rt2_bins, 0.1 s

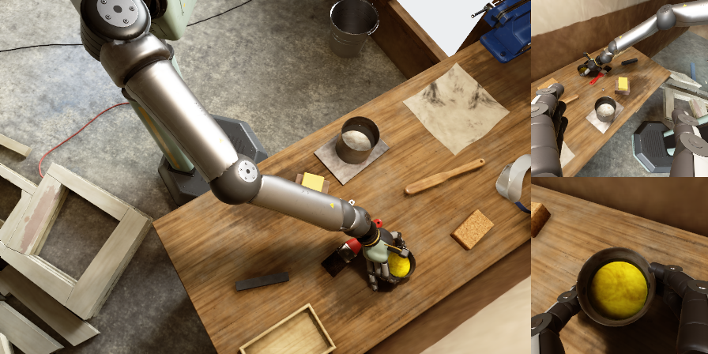R 770 -423 30, 67 -17 -72, -26 -96 -1, 77, tips 0 -51 145, 23 42 147, 0 44 147, -23 89 140. L 570 80 509, -7 -81 -58, -100 6 4, 126, tips 0 76 145, 23 -74 147, 0 -74 147, -23 -74 147. Camera 461 -633 1106, -9 32 -94, 97 24 -1

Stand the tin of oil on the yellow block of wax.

0 128 128 129 128 128 128 129 128 128 128 128 128 128 128 128 128 128 127 129 128 128 128 128 128 128 0 128 128 128 128 128 128 128 128 128 128 128 128
